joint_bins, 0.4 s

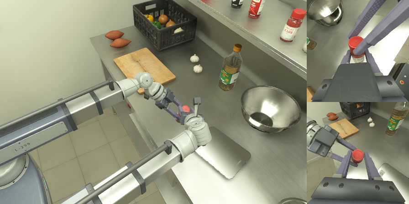R joints -8 92 111 54 -63 122, 731 101 194, 35 77 -53, 84 -51 -19, 38. L joints 5 82 71 34 -61 -68, 728 116 148, 53 -44 -72, -75 -64 -16, 41. Torso joints 730. Camera 348 -361 907, 30 59 -75, 88 -47 -2

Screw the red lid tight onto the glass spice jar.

124 122 122 119 147 157 91 121 122 122 109 145 150 100 128
